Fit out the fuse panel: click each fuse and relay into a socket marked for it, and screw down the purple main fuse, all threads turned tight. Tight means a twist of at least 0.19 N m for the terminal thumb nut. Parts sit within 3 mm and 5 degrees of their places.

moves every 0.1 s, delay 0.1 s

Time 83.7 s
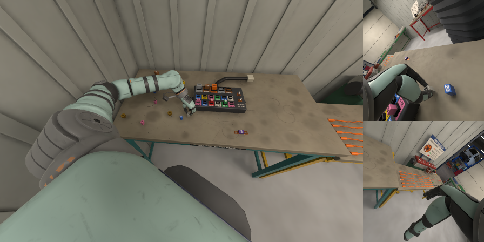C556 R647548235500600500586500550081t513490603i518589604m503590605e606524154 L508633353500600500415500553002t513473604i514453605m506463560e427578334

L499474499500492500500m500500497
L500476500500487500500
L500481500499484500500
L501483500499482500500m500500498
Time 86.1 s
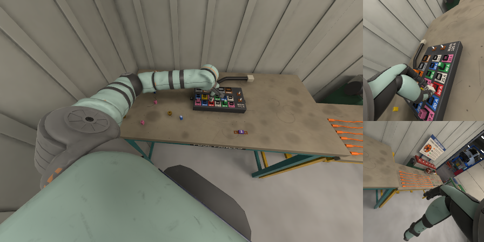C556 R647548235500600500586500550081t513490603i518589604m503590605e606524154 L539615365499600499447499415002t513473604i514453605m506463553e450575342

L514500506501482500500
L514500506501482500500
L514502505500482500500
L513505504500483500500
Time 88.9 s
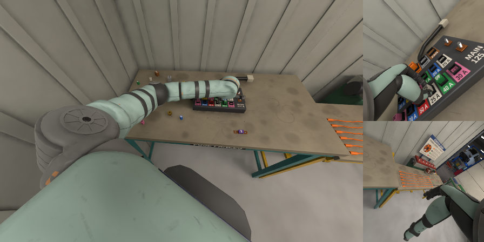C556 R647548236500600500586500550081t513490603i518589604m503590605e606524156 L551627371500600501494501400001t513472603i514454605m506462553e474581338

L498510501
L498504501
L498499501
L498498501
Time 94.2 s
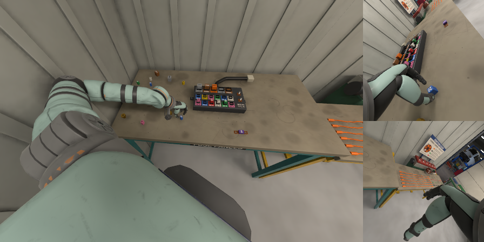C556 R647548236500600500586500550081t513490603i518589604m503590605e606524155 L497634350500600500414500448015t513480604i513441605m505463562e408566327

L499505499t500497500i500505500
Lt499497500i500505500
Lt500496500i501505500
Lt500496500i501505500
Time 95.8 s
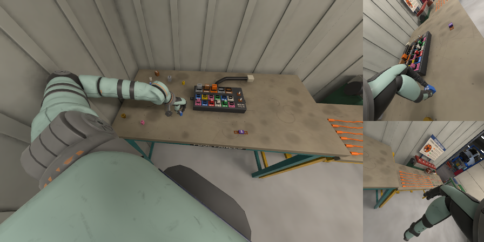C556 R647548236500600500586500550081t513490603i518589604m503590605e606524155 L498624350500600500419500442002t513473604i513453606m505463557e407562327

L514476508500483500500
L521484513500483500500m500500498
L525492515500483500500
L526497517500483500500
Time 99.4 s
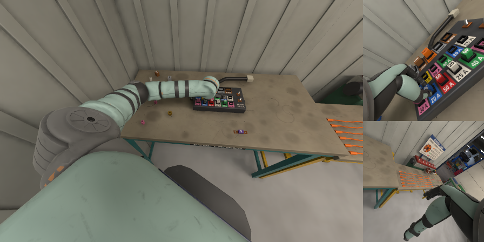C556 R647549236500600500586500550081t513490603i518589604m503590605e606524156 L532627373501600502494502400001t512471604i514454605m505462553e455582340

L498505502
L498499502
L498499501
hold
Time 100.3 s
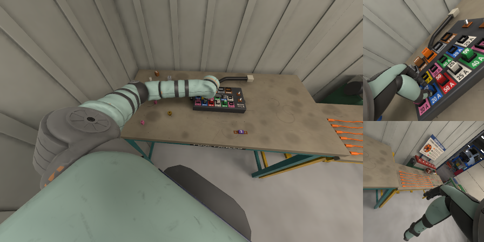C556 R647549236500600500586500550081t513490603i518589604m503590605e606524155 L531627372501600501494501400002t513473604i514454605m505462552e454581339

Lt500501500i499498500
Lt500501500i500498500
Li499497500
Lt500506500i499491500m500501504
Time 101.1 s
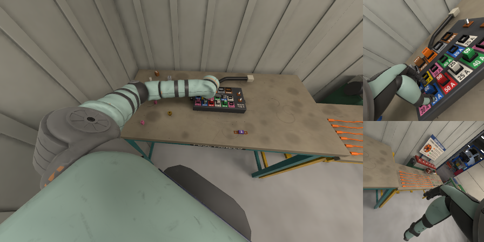C556 R647548235500600500586500550081t513490603i518589604m503590605e606524154 L531627372501600501494501400021t513485604i513440606m505462556e454581339

hold
hold
hold
L499492499
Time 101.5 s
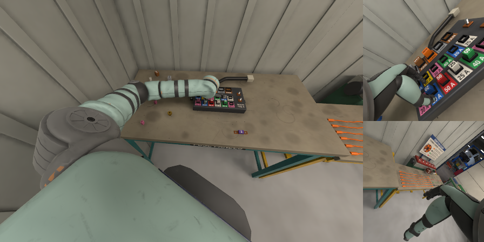C556 R647548235500600500586500550081t513490603i518589604m503590605e606524154 L531627372501600501494501400021t513484604i513437606m505464562e454581339

L498481499
L493476501500505500500
L486478502500512500500
L480484502500516500500
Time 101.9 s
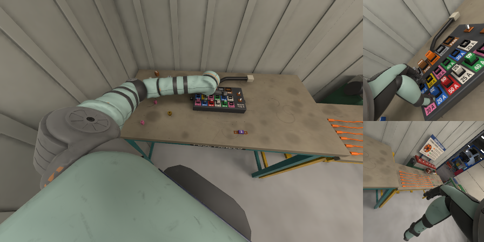C556 R647549235500600500586500550081t513490603i518589604m503590605e606524154 L530621372501600501491501400021t513484604i513437606m505464562e452579340

L476491502500518500500
L474496503500518500500e464485498
L474498503499517500500
L475499503499517500500
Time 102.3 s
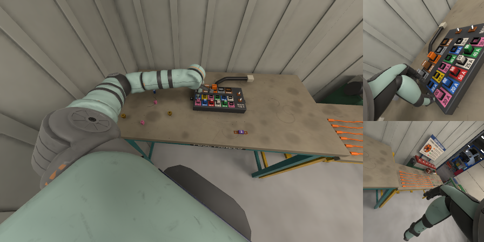C556 R647548235500600500586500550081t513490603i518589604m503590605e606524154 L521616373501600502465502406021t513484604i513437606m505464562e437573340

L475499503500518500500
L474499502500518500500
L474500502499518500500
L474501502499518500500
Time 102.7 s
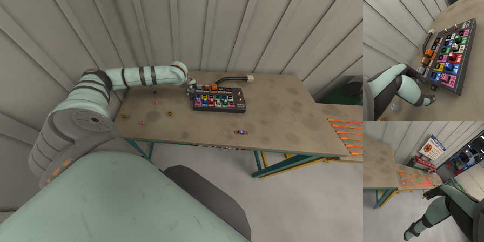C556 R647549235500600500586500550081t513490603i518589604m503590605e606524154 L509616375501600501441501419021t513484604i513437606m505464562e423566337

L474502503500518500500
L475503503500518500500
L475504502500518500500
L475505502500518500500
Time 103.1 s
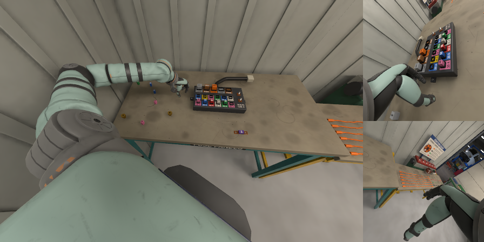C556 R647548235500600500586500550081t513490603i518589604m503590605e606524155 L498618376501600500421501439021t513484604i513437606m505464562e413559333

L476505503500517500500
L476505503500517500500
L475505502500518501500
L475506502500519501500
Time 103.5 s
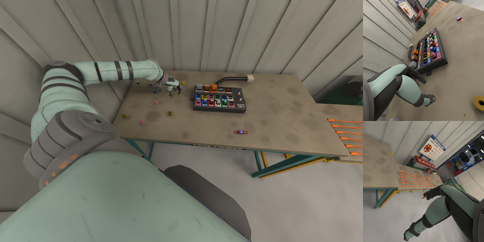C556 R647549236500600500586500550081t513490603i518589604m503590605e606524155 L488621377501600500408501462021t513484604i513437606m505464562e408556330

L476506502500519500500
L476505502500518500500
L476505502500518500500
L476505502500518500500
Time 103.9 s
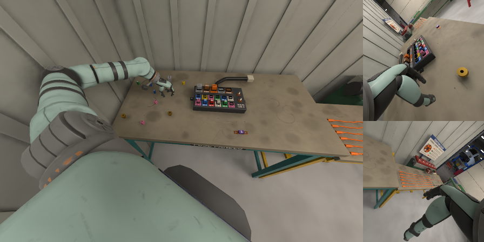C556 R647549236500600500586500550081t513490603i518589604m503590605e606524155 L477624379500600500401500489021t513484604i513437606m505464562e407559327

L476505502500518501500
L476505502500518501500
L477505502500517500500
L477505501500517500500
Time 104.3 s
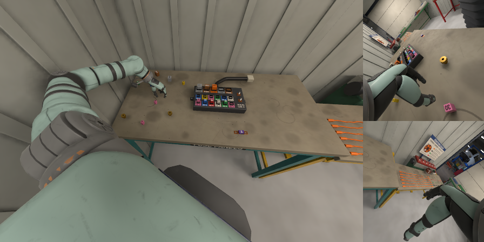C556 R647549236500600500586500550081t513490603i518589604m503590605e606524155 L466627380500600499401500517021t513484604i513437606m505464562e408563328

L479505501501516501500
L484503501501511501500
L493500500
hold
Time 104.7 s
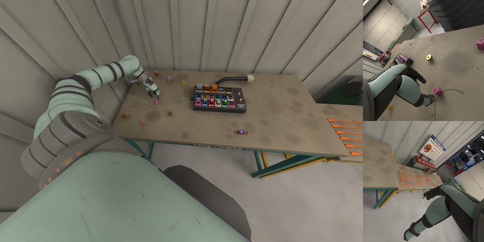C556 R647548236500600500586500550081t513490603i518589604m503590605e606524154 L457629381501600500408501539021t513484604i513437606m505464562e410566329

hold
L500507497t500497500i500504500
L499515495500498500500t500495500i500506500
L499514496t500495500i500506500
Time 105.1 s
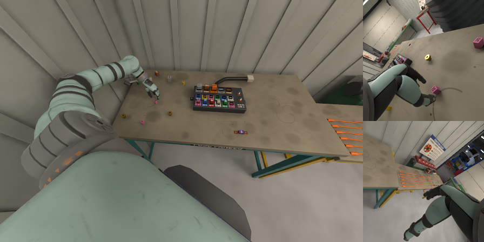C556 R647549236500600500586500550081t513490603i518589604m503590605e606524155 L457631381500600500408500539020t513483604i513438606m505464562e410567329

L500510498t500495500i500506500
L500505499t500496500i500506500
Lt500496500i501507500
Lt500496500i501507500
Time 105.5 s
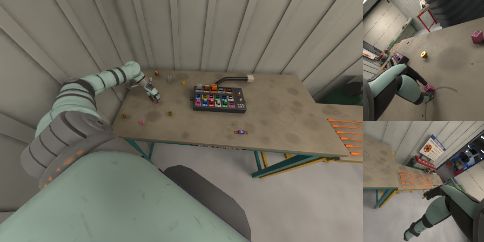C556 R647548236500600500586500550081t513490603i518589604m503590605e607524154 L457636380500600500407500538010t513478604i513445606m505464562e411570328

L499498499t500496500i501507500
Lt499496500i500507500
Lt500499500i500504499
Lt500494498i501507497m500500499
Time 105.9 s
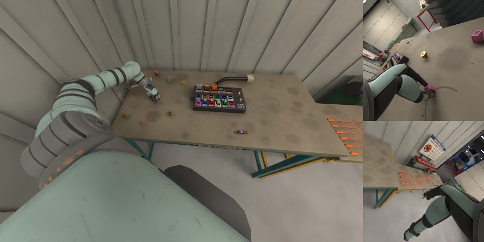C556 R647549236500600500586500550081t513490603i518589604m503590605e606524155 L457636380500600500407500538004t513474605i513452606m505463562e411570328

Lt501488496i502511495m500500497
Lt502485495i503513494
L500497499i502513495m500500497
L500489499i502514495m500500497
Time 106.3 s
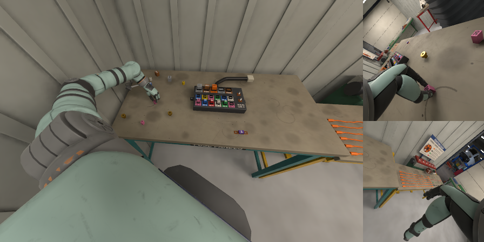C556 R647549236500600500586500550081t513490603i518589604m503590605e606524154 L457637380500600500407500538002t513473604i514454605m505463560e411570328

L500480499500499500500
L502473499500496500500m500500497
L506469499500492500500e489477497
L513473499500487500500
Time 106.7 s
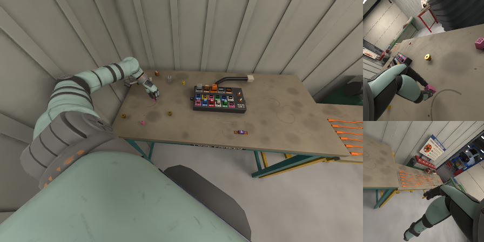C556 R647548235500600500586500550081t513490603i518589604m503590605e606524154 L457629380500600500406500535002t513473604i514453606m505463557e408565327

L520479500500483500500m500500498
L526486500500482500500
L529491500500482499500
L530493500500482499500m500499499
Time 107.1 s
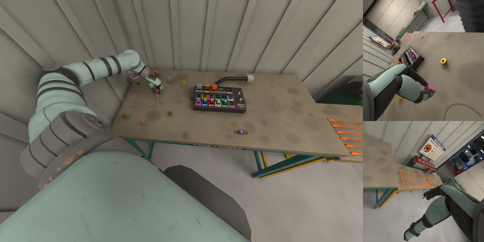C556 R647548236500600500586500550081t513490603i518589604m503590605e607524155 L466620380499600500401499512002t513473604i514453606m505463554e406558327

L530494500500482499500
L529494500500482499500
L529494500500482500500
L530494500500482500500
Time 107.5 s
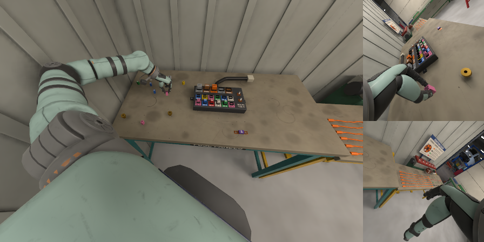C556 R647548236500600500586500550081t513490603i518589604m503590605e606524155 L479618381500600499401500484003t513473604i514453606m505462553e408556329

L530494500501482499500
L529494500500482500500
L529495500500482500500
L529496500500482500500
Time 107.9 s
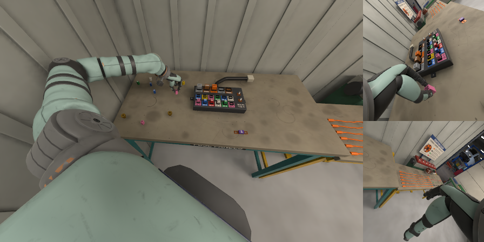C556 R647548236500600500586500550081t513490603i518589604m503590605e606524155 L493616381499600499410499457003t513473604i514453606m505462553e413555333

L529496500500482500500
L530497500501482500500
L530497500501481499500
L530498500500481499500
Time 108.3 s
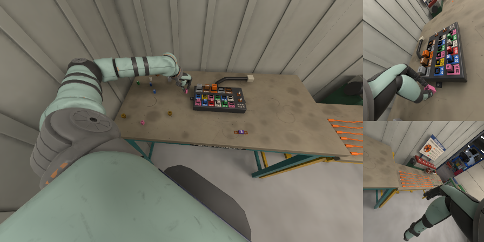C556 R647548235500600500586500550081t513490603i518589604m503590605e606524154 L507615382499600499425499434003t513473604i514453606m505462553e422559338

L530498500500482500500t503486496m500500499
L529499500501482500500
L529499500501482500500
L530498500500482500500
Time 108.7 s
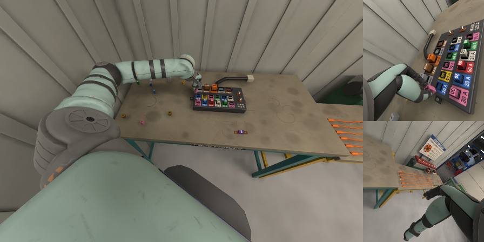C556 R647548235500600500586500550081t513490603i518589604m503590605e606524154 L520615382500600500446500416003t514473604i514453606m505462553e436565342

L530499500500482500500
L529500499501482500500
L528502499501482499500
L524505500500484499500
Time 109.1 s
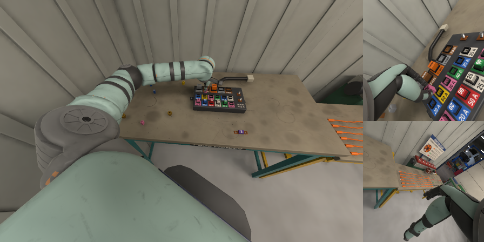C556 R647548235500600500586500550081t513490603i518589604m503590605e606524154 L534615382500600500471499404002t514473604i514453606m505462552e453569344

L518507500500487500500
L508505499501493500500
L501500499501498500500
hold
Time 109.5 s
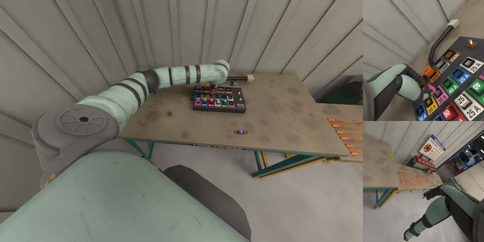C556 R647549235500600500586500550081t513490603i518589604m503590605e605524154 L542618382500600500490500400002t514473604i514453606m505462552e466571343

hold
hold
hold
L499499501
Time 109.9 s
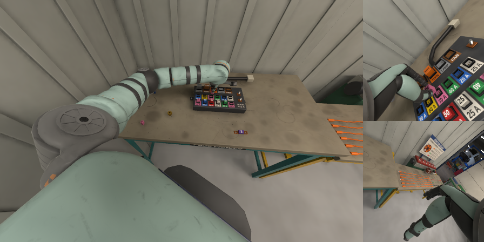C556 R647548235500600500586500550081t513490603i518589604m503590605e606524154 L542618382500600500490500400002t514473604i514453606m505462552e466571343

L498499501
hold
hold
hold
L498504500501497499500
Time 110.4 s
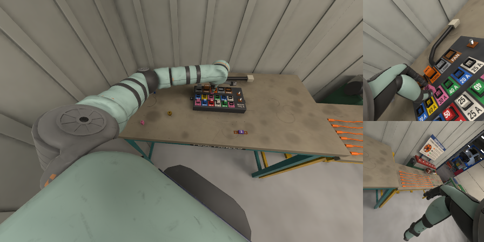C556 R647548235500600500586500550081t513490603i518589604m503590605e606524154 L542618383500600500490500400002t514473604i514453606m505462552e466571343

L498510501502494499500
L498510501502495500500
L499508500
L499506499
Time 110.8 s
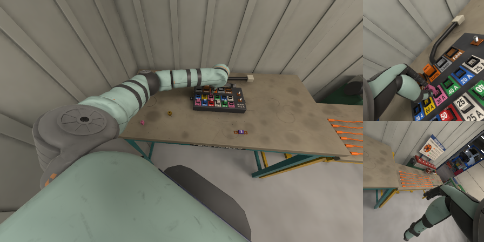C556 R647548235500600500586500550081t513490603i518589604m503590605e606524154 L542622383500600502496502400002t514473604i514453606m505462552e467573342

L498504500
L498504500
L499504499
hold
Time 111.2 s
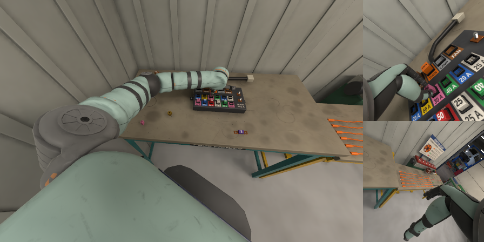C556 R647548235500600500586500550081t513490603i518589604m503590605e606524154 L542625383500600503497503400002t514473604i514453606m505462552e468574341

L499502500
hold
hold
L499502499t503483494i502517492m500500501
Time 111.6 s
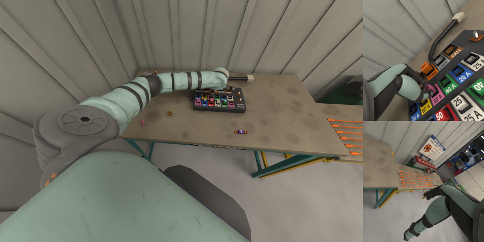C556 R647549235500600500586500550081t513490603i518589604m503590605e606524155 L542625384500600503497503400002t514473604i514453606m505462552e468575342

L499503499t504473488i505527485
L499507499t505468484i506532480
L499511499t505467483i506532480
L498512499
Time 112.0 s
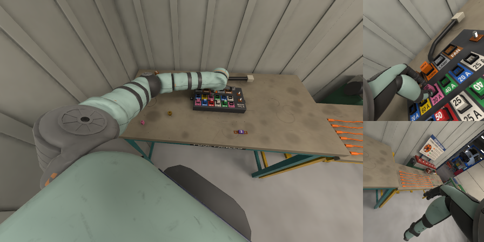C556 R647548236500600500586500550081t513490603i518589604m503590605e606524155 L542626384500600503497503400001t514472604i514454606m505462553e468575341

L498514499
L498512500t503468483i507533479m500500499
L498510500
L498504500e500498501
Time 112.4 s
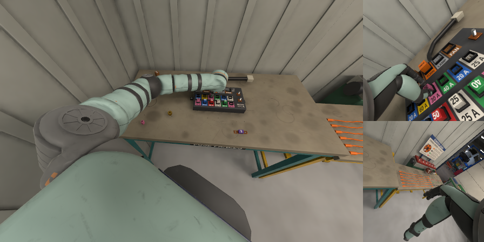C556 R647549236500600500586500550081t513490603i518589604m503590605e606524156 L542627384501600503496503400001t514471604i514453606m506462553e469576342

L498499500
L499499500
hold
L498499499
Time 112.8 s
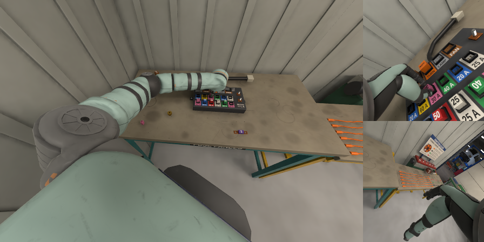C556 R647549236500600500586500550081t513490603i518589604m503590605e606524155 L542627383500600503497503400001t513472604i514454606m506462552e468575341

hold
Lt503475489i505526486
Lt501491498i502509497
Lt500501500i500499500
Lt500501500i500499500
L499499500t500502499i499499499
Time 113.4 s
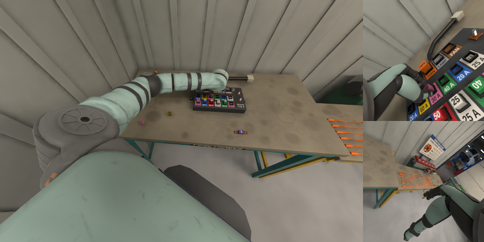C556 R647548235500600500586500550081t513490603i518589604m503590605e606524154 L542627383500600503497503400003t514473604i514452606m506462552e468575341

Li500499499
Lt500505500i499493500m500500501
Lt499511500i499487499m500500502
Li499487500m500500505
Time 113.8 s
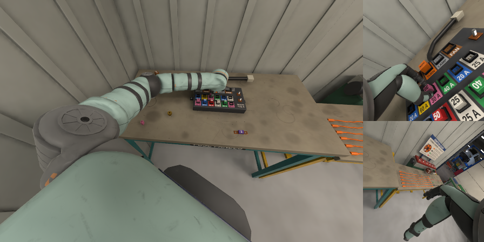C556 R647549235500600500586500550081t513490603i518589604m503590605e606524154 L542627383500600502497502400007t514476604i514449605m506462553e468575341

Lt499506501m500501507
Lt500501500i500497500m500501507
hold
L498497499t500499500m500500503
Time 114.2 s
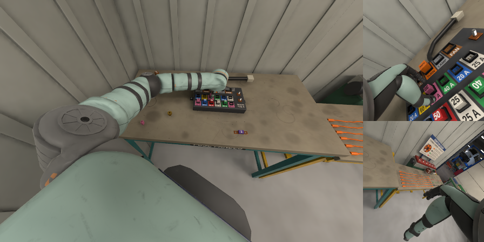C556 R647548235500600500586500550081t513490603i518589604m503590605e606524154 L542627383500600502497502400022t513485604i513437605m506463560e468575341

L498488499
L499477500
L499469500
L499467499
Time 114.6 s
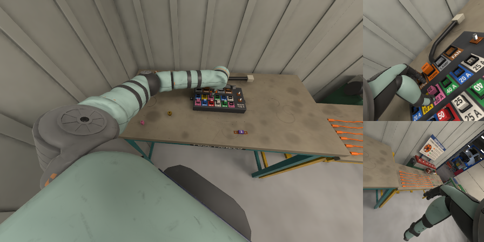C556 R647548235500600500586500550081t513490603i518589604m503590605e606524154 L542622383500600503497503400021t513484604i513437605m506463562e467573342

L499479499
L498492500
hold
hold
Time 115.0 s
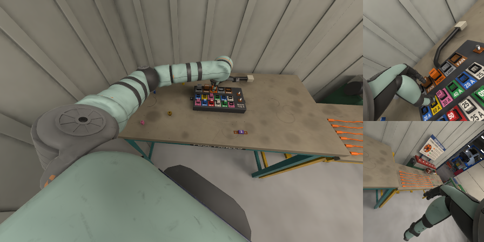C556 R647549235500600500586500550081t513490603i518589604m503590605e606524154 L542613383500600502497502400021t513484604i513437605m506463562e467569343

L499499500
Le502510496
Le504522491
Le505527488
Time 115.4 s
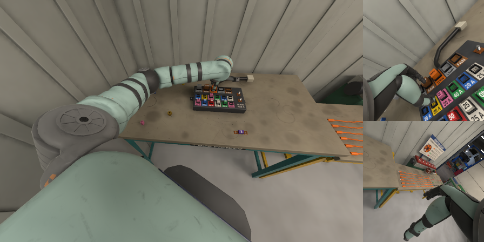C556 R647549235500600500586500550081t513490603i518589604m503590605e606524154 L542613383500600502497502400021t513484604i513437605m506463562e467571343

Le507527486
Le508525486
hold
hold
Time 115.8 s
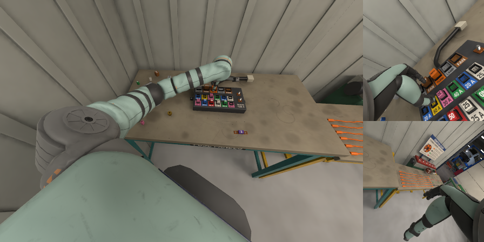C556 R647549235500600500586500550081t513490603i518589604m503590605e606524154 L542613383500600502497502400021t513484604i513437605m506463562e470582337

hold
L488495497
L477490494
L468487491499500500500
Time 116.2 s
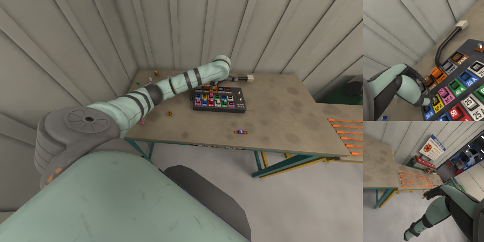C556 R647549235500600500586500550081t513490603i518589604m503590605e605524154 L538612382500600503497503400021t513484604i513437605m506463562e468584337

L462485489
L458483487499500500500
L456483487498501500500
L460484489
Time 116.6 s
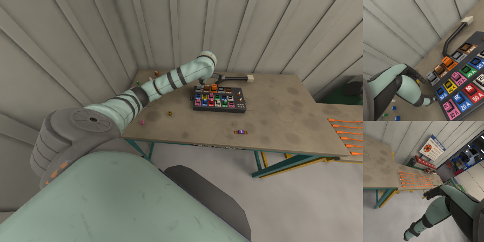C556 R647548235500600500586500550081t513490603i518589604m503590605e606524154 L522605377501600502496502400021t513484604i513437605m506463562e454586336

L465486490
L472489492
L480492494
L489495497499500501500
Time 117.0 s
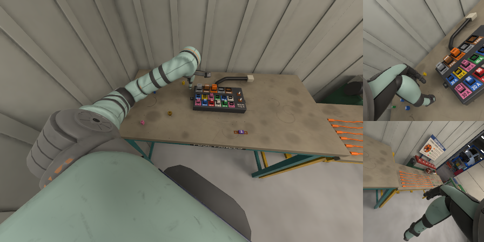C556 R647548235500600500586500550081t513490603i518589604m503590605e606524155 L508600373501600501496501400021t513484604i513437605m506463562e440586335

hold
L499498499
hold
B500501499
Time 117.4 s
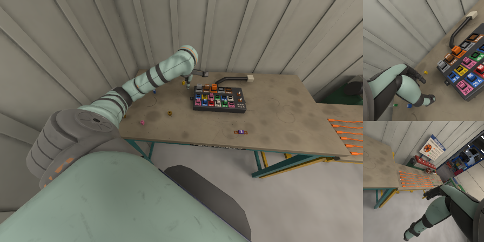C556 R647548235500600500586500550081t513490603i518589604m503590605e606524154 L507599373500600500495500400021t513484604i513437605m506463562e438585335

B499504491
B497511477
B495519461
B494525448
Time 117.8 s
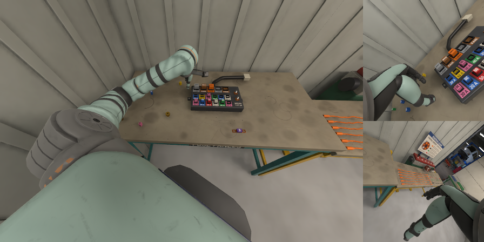C556 R647549235499600500586500550081t513490603i518589604m503590605e606524156 L506599373500600500495500400021t513484604i513437605m506463562e435585334

B493530439
B492533434
B493533433
B494530438
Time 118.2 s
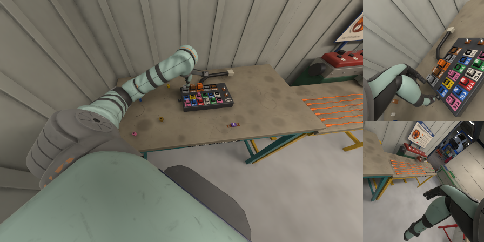C556 R647548236500600500586500550081t513490603i518589604m503590605e610524157 L507599373500600500496500400021t513484604i513437605m506463562e437585333

B494526447
B495520458
B497513473
B499505489
